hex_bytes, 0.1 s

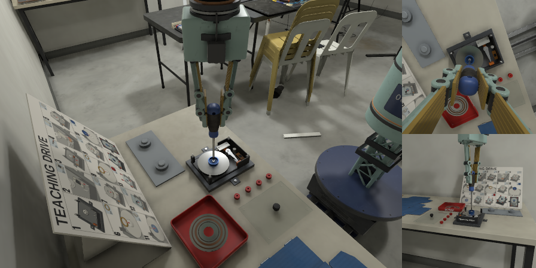R 22 371 465, 0 100 0, 100 0 3, 30. Base. Camera 1360, -2 68 73, 100 3 0

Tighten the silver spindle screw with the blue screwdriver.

7F980B8077FF80260FE0A800800800
